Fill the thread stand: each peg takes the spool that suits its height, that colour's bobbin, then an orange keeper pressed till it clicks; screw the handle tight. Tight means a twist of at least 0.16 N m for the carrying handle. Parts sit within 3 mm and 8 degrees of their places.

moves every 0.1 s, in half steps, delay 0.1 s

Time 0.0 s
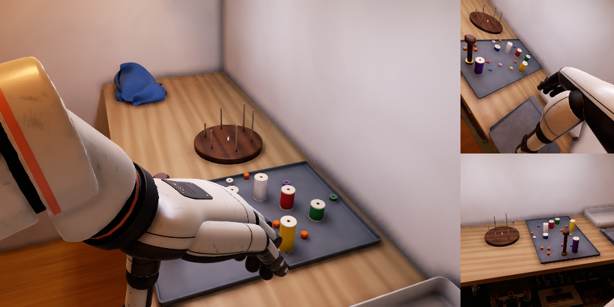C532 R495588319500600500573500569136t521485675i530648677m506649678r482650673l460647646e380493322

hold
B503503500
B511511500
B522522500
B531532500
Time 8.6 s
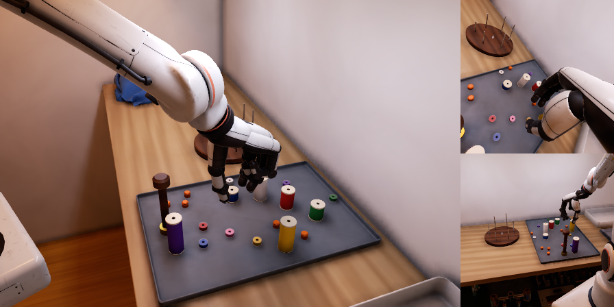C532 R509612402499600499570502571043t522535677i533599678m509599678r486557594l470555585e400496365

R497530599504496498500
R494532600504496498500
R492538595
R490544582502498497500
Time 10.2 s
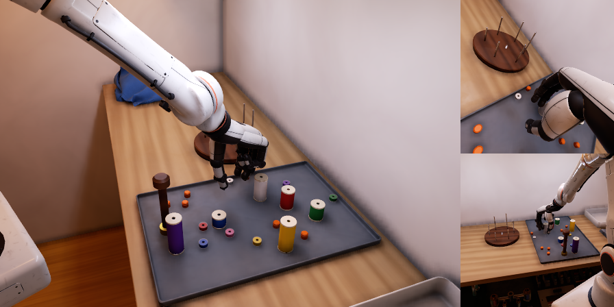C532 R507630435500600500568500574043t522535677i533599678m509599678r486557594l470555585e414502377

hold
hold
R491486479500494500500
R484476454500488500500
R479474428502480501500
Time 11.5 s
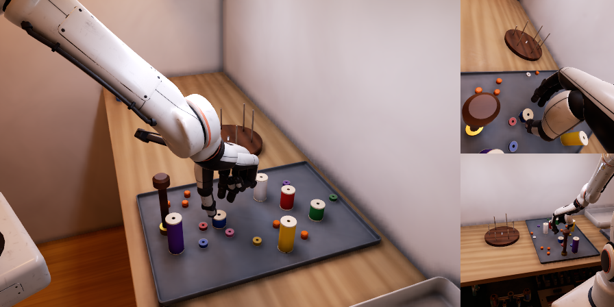C532 R500630410500600500547500589043t522535677i533599678m509599678r486557594l470555585e410499368

hold
R498516499
R498534499
R498544499
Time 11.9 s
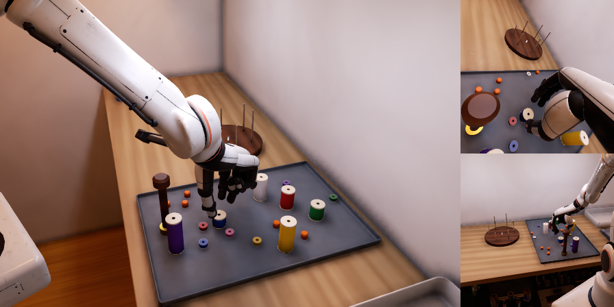C532 R500631410500600500547500588043t522535677i533599678m509599678r486557594l470555585e411499368

R498538499
R497524501
R498506499
hold
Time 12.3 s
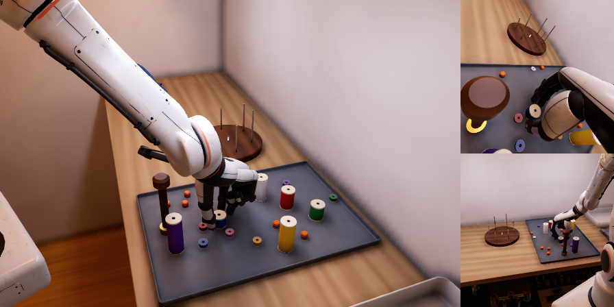C532 R500639410500600500547500589043t522535677i533599678m509599678r486557594l470555585e417502369

hold
Rt500504500i500496500m500497500
Rt500506500i500494500m500495500
Ri500494500m500495500
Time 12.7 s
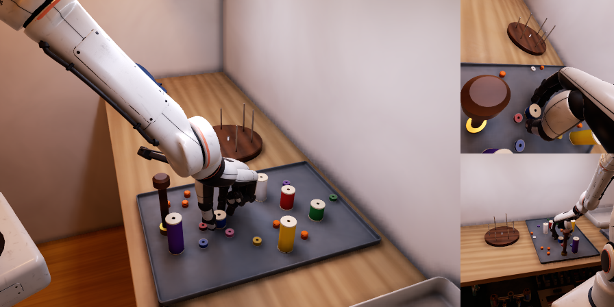C532 R500639410500600500547500588039t522536677i533597678m509597678r486557594l470555585e417502368

Rt499505500i500494500m500495500
Rt499504500i500494500m500495500
Rt500504500i500494500m500495500
Rt500499500i500499500m500495500
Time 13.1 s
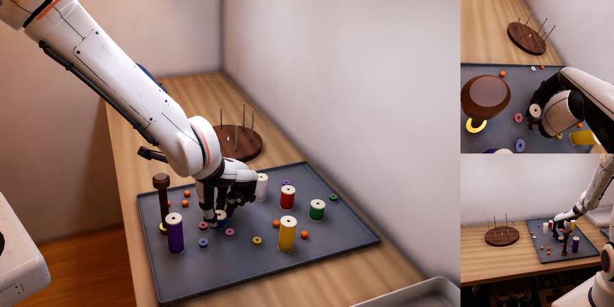C532 R500639410500600500547500588028t521541677i533591679m509591678r486557594l470555585e417502368

Rt501503499i500497499m500499499
Rt501509498i500495498m500498498r500500498l501500498
Rt501514497i499493498m500497498r500500496l501500496
Rt501511498i499494499m500497499r500500496
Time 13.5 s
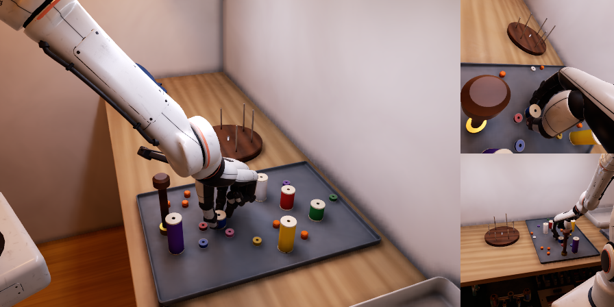C532 R500639410500600500547500588027t521541677i534589678m509589677r486557593l470555584e417502368

Ri499494498r500500496l501501496
Ri499493498m500496499r500500496l501501496
Rr500500496
Rt501511497r500501496l500501497
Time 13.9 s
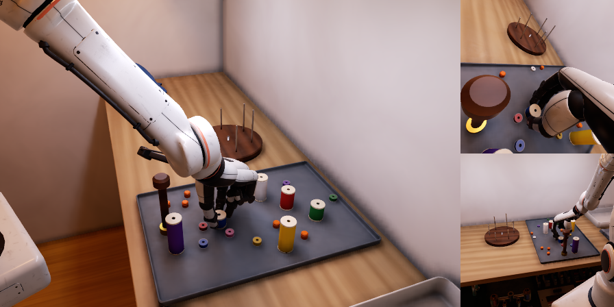C532 R500639410500600500547500588026t521542677i534589678m509589678r486557587l470556579e417502368

R498494499r500501496l500501497
R499474502r500501496l500501497
R502450505r499501496l500501497
R508430527t501512497i499493498m500496498l500501497
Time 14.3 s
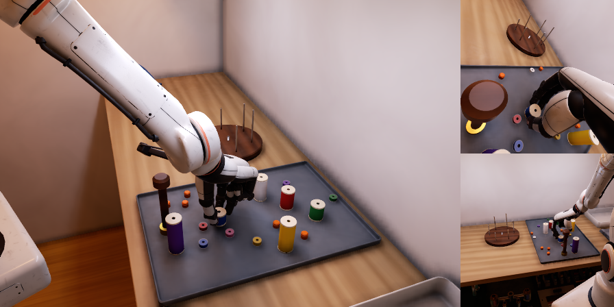C532 R500636410500600500547500588026t521542677i534589678m509589678r486558583l470558575e415501368

R516422553500502500500i499492498m500495498r499502498l500501498
R521430572t501513497
R526436584500504500500r500502499l500501499
R527446587i498492498r500502499
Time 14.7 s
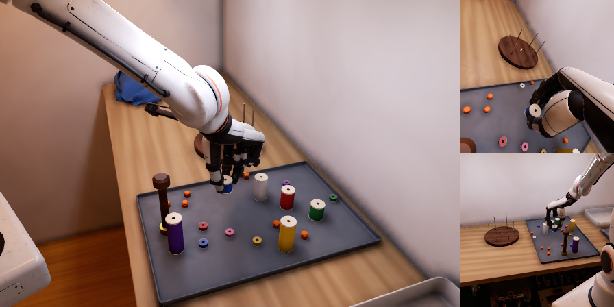C532 R504620422500600500548500588025t521542677i534589678m509589678r486559580l469559573e409499370

R528450589502504501500
R527450591503506499500
R527452591501506498500
R528452592501506498500
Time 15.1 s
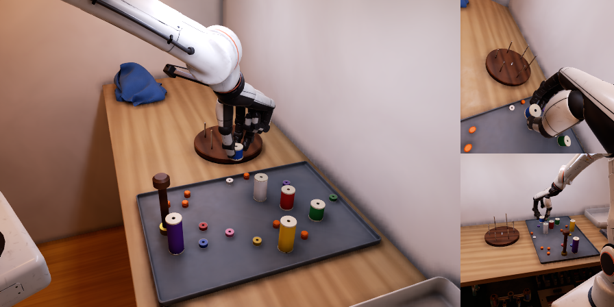C532 R510609442499600499551501586025t521542677i534589679m509589678r486561579l469560572e411500376

R529454590503506499500
R525458581504504498500
R521462569
R514472549
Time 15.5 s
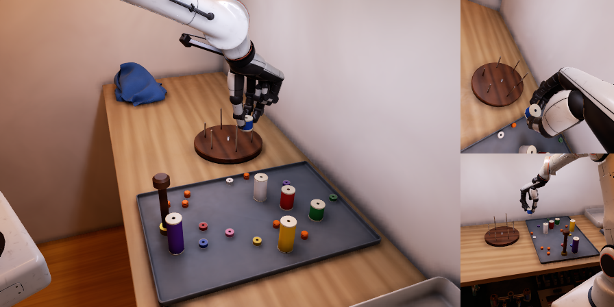C532 R516600461499600499554501584025t521542677i534589679m509589678r486561579l469560572e416504383

R509480533501502498500
R504490514
hold
R499500497503500499500
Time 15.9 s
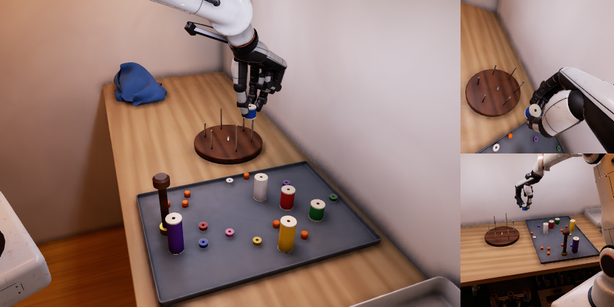C532 R518597467499600499555501584025t521542677i534589679m509589678r486561579l469560572e418506387

hold
hold
R482502515501498498500
R467508534501494498500
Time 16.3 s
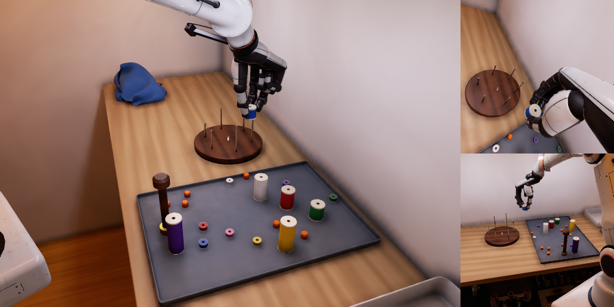C532 R518597467500600500555500584025t521542677i534589679m509589678r486561579l469560572e418506386

R452514553500488500500
R443516564500484500500
R437518570500480500500
R438520568500478500500
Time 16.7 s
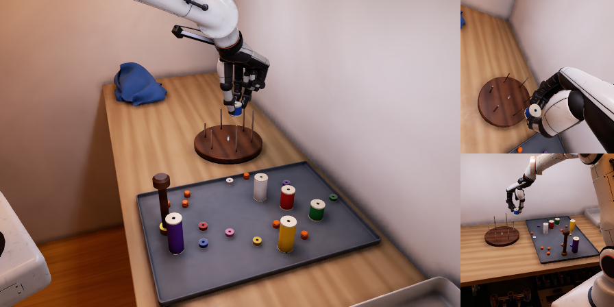C532 R507601480500600500546500589025t521542677i534589679m509589678r486561579l469560572e417506390

R440522569502478501500
R439522571502480501500
R439528567502480501500
R445534561502484501500
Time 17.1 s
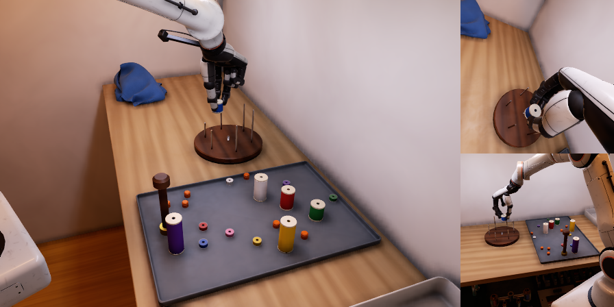C532 R494606496500600499531501595025t521542677i534589679m509589678r486561579l469560572e416508396

R456544549502490501500
R470548533503494499500
R482542515
R496528502
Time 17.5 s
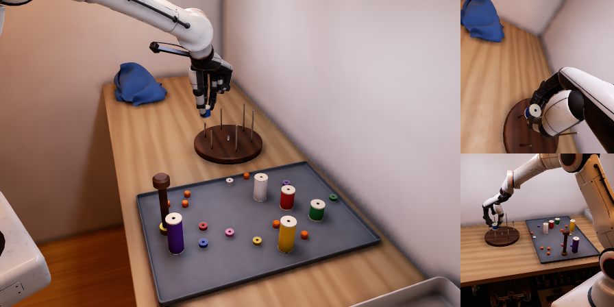C532 R486616506500600499524501597025t521542677i534589679m509589678r486561579l469560572e417512403

R499514497
R499504497502500501500
hold
hold
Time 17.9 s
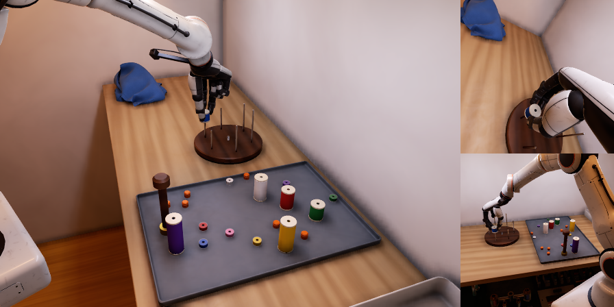C532 R485619506500600500524500597025t521542677i534589679m509589678r486561579l469560572e417513404

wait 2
R501500498
R501502498
R500506500
R498508499
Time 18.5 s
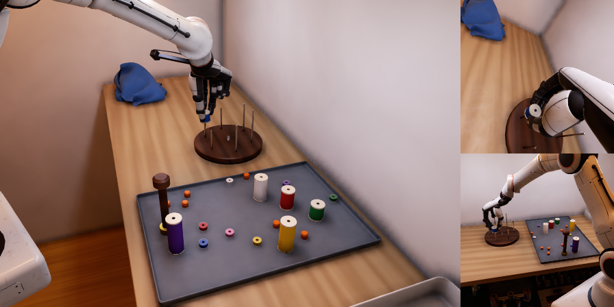C532 R486620506500600500524500597025t521542677i534589679m509589678r486561579l469560572e418513404

R499508497
R499508497
R499506497
hold
